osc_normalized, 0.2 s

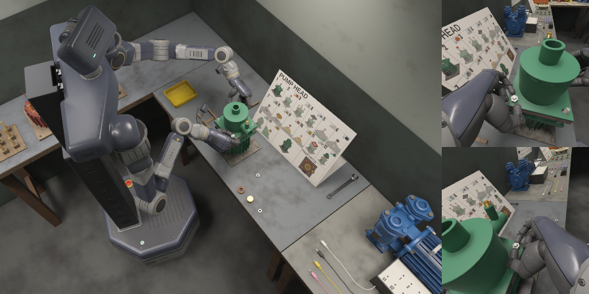R 461 -117 171, 69 32 -65, 41 -91 -1, 2, tips 18 34 105, 19 59 106, 7 43 71, -10 40 63, -21 39 57. L 517 3 170, -38 -43 -82, -74 67 -1, 12, tips 18 -29 106, 18 -66 108, 6 -44 73, -10 -41 64, -22 -40 58. Base. Camera 186 -903 1466, 14 50 -86, 95 -31 -3

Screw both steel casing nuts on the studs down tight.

[-0.004, 0.004, 0.003, 0.013, -0.007, 0.204, 0.83, -0.011, -0.089, 0.050, -0.021, 0.090, 0.049, 0.000, -0.001, 0.023, -0.001, 0.000, 0.016, 0.001, 0.001, 0.018, -0.001, -0.004, 0.000, 0.000, -0.001, 0.188, 0.76, -0.004, -0.007, -0.001, 0.000, 0.000, 0.000, 0.000, -0.001, 0.008, 0.000, -0.001, 0.007, 0.006, 0.001, 0.005, 0.000, 0.000, 0.000]
